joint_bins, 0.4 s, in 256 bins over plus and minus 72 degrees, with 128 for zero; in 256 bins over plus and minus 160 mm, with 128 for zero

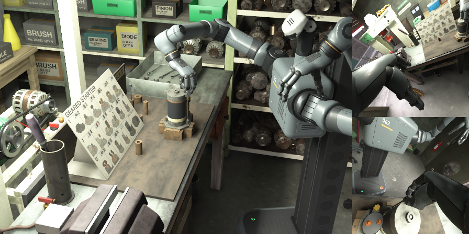R joints 99 62 -71 91 147 -91 -73, 493 -80 1026, -2 3 -100, -65 76 4, 8, tips 16 35 124, 25 59 125, 6 61 125, -13 40 66. L joints -66 83 136 114 126 -115 24, 208 422 1249, 0 1 -100, -100 0 0, 96, tips 17 13 122, 29 -106 123, 6 -107 125, -18 -107 121. Torso joints 516. Base. Camera 675 1584 1848, -7 -87 -49, -100 8 -1

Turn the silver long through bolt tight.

138 155 115 163 113 177 190 0 130 135 125 128 127 127 128 123 126 128 128 127 128 128 128 128 128 128 128 255 128 128 128 128 128 128 128 128 128 128 128 128 128 128 128 128
